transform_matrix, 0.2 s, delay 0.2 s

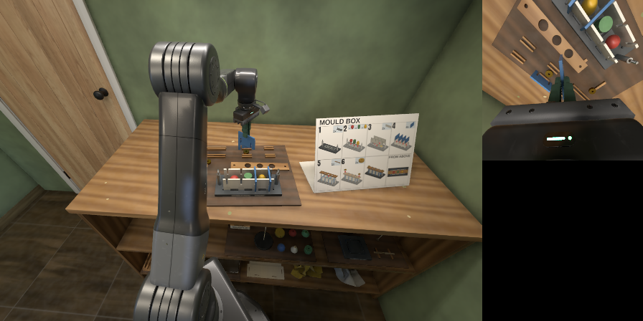R 452 -454 1025, 0 -1 -100, -29 96 -1, 5. Base. Head -34 42. Camera -99 -50 1489, 61 -42 -67, -57 -82 0
matrix: -0.957 -0.289 0.001 0.452 -0.289 0.957 -0.006 -0.454 0.001 -0.006 -1.000 1.025; gripper: 0.005
base: 0.000 0.000 0.000
head: -0.601 0.731

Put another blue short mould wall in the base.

matrix: -0.976 0.216 -0.008 0.384 0.216 0.976 -0.001 -0.391 0.007 -0.003 -1.000 1.029; gripper: 0.000
